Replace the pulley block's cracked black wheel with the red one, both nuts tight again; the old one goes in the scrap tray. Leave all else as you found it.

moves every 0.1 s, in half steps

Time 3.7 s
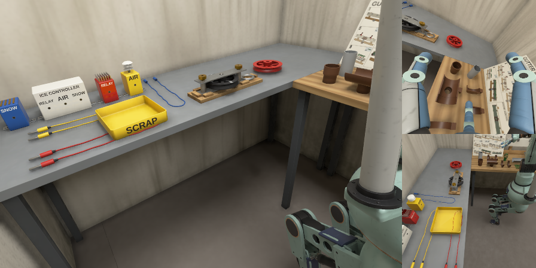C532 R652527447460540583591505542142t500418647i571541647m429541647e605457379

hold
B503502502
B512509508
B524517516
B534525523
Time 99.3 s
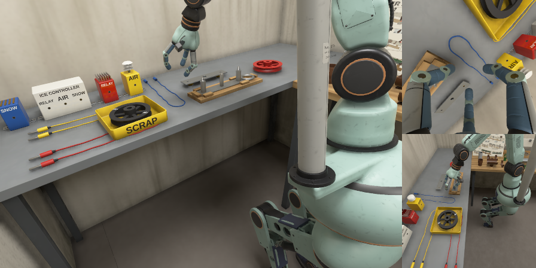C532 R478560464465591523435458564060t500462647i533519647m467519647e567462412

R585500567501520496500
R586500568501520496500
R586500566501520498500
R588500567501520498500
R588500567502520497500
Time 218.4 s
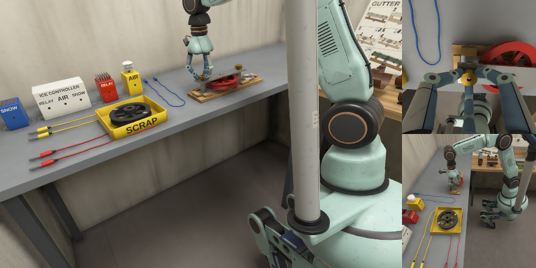C532 R496572471499600500599500514025t500480646i518510645m482510645e562496416

R500498500500604497500t500514494i485492493m514490493
R500498500500562500500t500505498i495497498m505496498
R500498500500522500500t500499500i501500500m499500500
Rt500497500i502501500m497501500
R500500500t500495500i504503500m496502500
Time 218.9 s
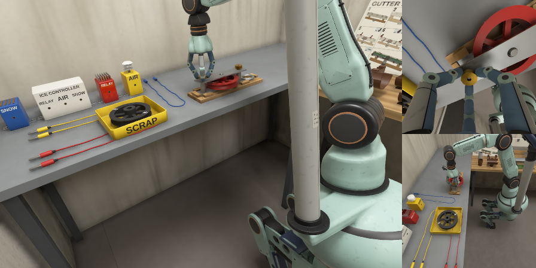C532 R496572471500600500589500455030t500477646i520511646m480512646e562496416

Rt500491500i507504500m493504500
Rt500493500i505503500m495503500
hold
hold
hold
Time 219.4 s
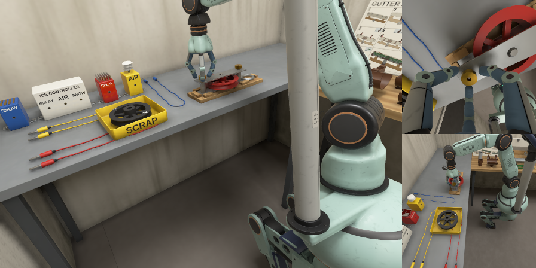C532 R496572471500600500589500455044t500469646i526515646m474515646e562496416

R500500500500456500500
R500500500500412500500i501500501m499500501
R500500500499398502500
R500500500499396502500
R500500500500394500500
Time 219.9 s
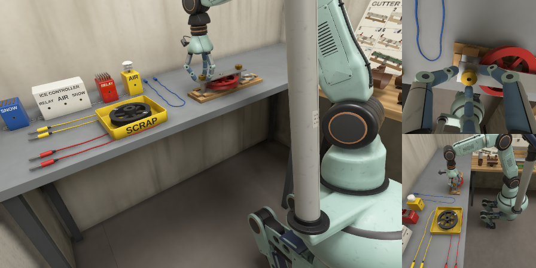C532 R496572471500600500597500525045t500469646i527515647m473515647e562496416

R500500500500396500500
R500500500499398502500
R500500500499398502500
R500500500502396501500
R500500500502394501500
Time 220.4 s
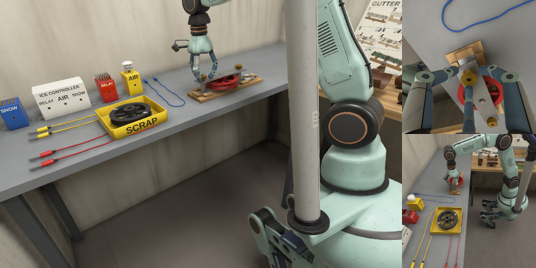C532 R496572471500600500522500597045t500469646i527515647m473515647e562496416

R500500500500396500500
R500500500500396500500
R500500500500394500500
R500500500500396500500
R500500500500398500500
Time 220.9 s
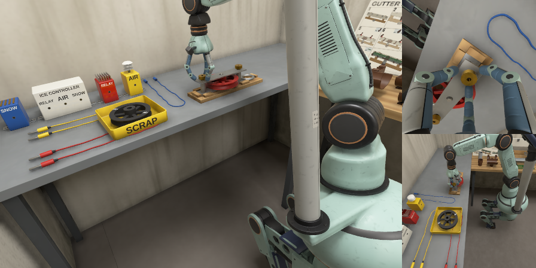C532 R496572471500600500439500579045t500469646i527515647m473515647e562496416

R500500500500394500500
R500500500500394500500
R500500500500396500500
R500500500500396500500
R500500500500396500500t500505501i495498500m505497500
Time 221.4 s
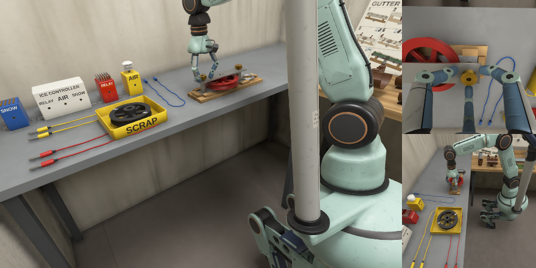C532 R496572471500600500400500491045t500469646i527515647m473515647e562496416

R500500500500396500500t500511501
R500500500500404500500t500505500i495497500m505497500
R500500500500440500500t500506500i495497500m505497500
R500500500500478500500t500502499i497498499m503499499
Rt500510496i490495495m510495495
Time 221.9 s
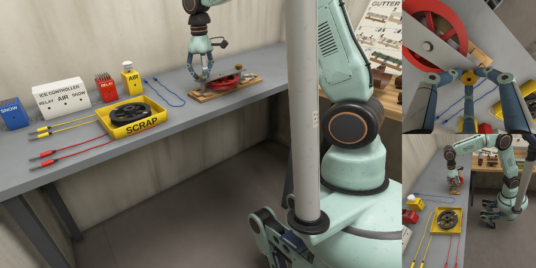C532 R496572471500600500427500432030t500477647i520512647m480511647e562496416

R500500500500508500500t500517492i482489489m519489489
R500498500500546500500t500522489i476486485m524486485
R500498500500586500500t500525487i473484482m528484481
R500498500500604500500t500526486i470485480m528482480
R501498498500608500500t500525486
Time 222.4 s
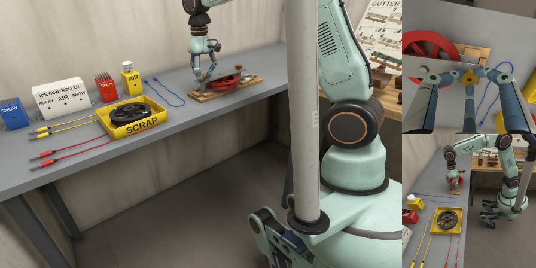C532 R496572471500600500401500488025t500480646i519509645m483512645e562496416

R500498497500608500500t500524487i471486482m525481482
R498498499500608500500t500523487i472486482m524481482
R498498499500606500500t500522488i473487483m524482483
R500498500500608500500
R500498500500608500500
